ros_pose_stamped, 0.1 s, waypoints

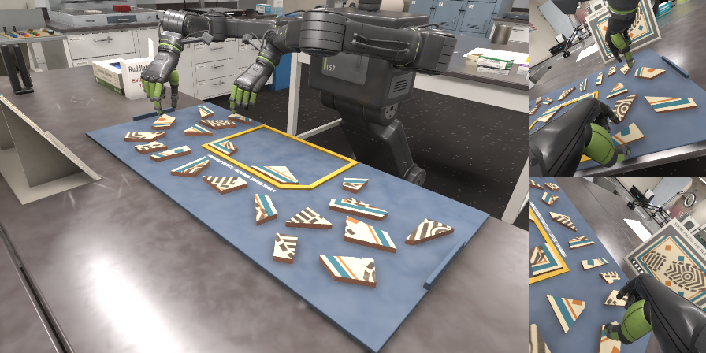R 562 -215 84, 0 1 -100, 87 49 1, 31, tips 15 15 125, 14 79 125, 6 44 74, -10 40 66, -21 38 59. L 347 -174 51, 10 -20 -97, -96 -27 -4, 26, tips 15 -18 124, 15 -75 125, 6 -44 74, -10 -40 66, -21 -39 60. Base. Camera 951 663 399, -56 -66 -49, -77 63 2
right_pose: {position: {x: 0.5617, y: -0.2148, z: 0.0839}, orientation: {x: -0.505, y: -0.863, z: -0.004, w: 0.000}}
right_gripper: {position: 0.0313}
right_thumb: {thumb_x: 0.0148, thumb_y: 0.0150, thumb_z: 0.1247}
right_index: {index_x: 0.0145, index_y: 0.0789, index_z: 0.1255}
right_middle: {middle_x: 0.0060, middle_y: 0.0436, middle_z: 0.0740}
right_ring: {ring_x: -0.0095, ring_y: 0.0399, ring_z: 0.0657}
right_little: {little_x: -0.0212, little_y: 0.0385, little_z: 0.0592}
left_pose: {position: {x: 0.3471, y: -0.1740, z: 0.0507}, orientation: {x: 0.792, y: -0.600, z: 0.100, w: 0.051}}
left_gripper: {position: 0.0260}
left_thumb: {thumb_x: 0.0152, thumb_y: -0.0183, thumb_z: 0.1244}
left_index: {index_x: 0.0153, index_y: -0.0748, index_z: 0.1251}
left_middle: {middle_x: 0.0063, middle_y: -0.0437, middle_z: 0.0744}
left_ring: {ring_x: -0.0099, ring_y: -0.0401, ring_z: 0.0661}
left_little: {little_x: -0.0212, little_y: -0.0392, little_z: 0.0596}
base: {forward: 0.0000, left: 0.0000, turn_left: 0.000}

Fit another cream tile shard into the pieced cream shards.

right_pose: {position: {x: 0.5622, y: -0.2151, z: 0.0839}, orientation: {x: -0.506, y: -0.863, z: -0.003, w: 0.000}}
right_gripper: {position: 0.0314}
right_thumb: {thumb_x: 0.0150, thumb_y: 0.0151, thumb_z: 0.1247}
right_middle: {middle_x: 0.0060, middle_y: 0.0437, middle_z: 0.0735}
right_ring: {ring_x: -0.0096, ring_y: 0.0399, ring_z: 0.0656}
right_little: {little_x: -0.0208, little_y: 0.0385, little_z: 0.0585}
left_pose: {position: {x: 0.3492, y: -0.1714, z: 0.0281}, orientation: {x: 0.792, y: -0.601, z: 0.099, w: 0.052}}
left_thumb: {thumb_x: 0.0153, thumb_y: -0.0182, thumb_z: 0.1244}
left_middle: {middle_x: 0.0063, middle_y: -0.0438, middle_z: 0.0744}
left_ring: {ring_x: -0.0099, ring_y: -0.0401, ring_z: 0.0662}
left_little: {little_x: -0.0205, little_y: -0.0388, little_z: 0.0597}
base: {forward: -0.0002, left: -0.0002, turn_left: 0.000}
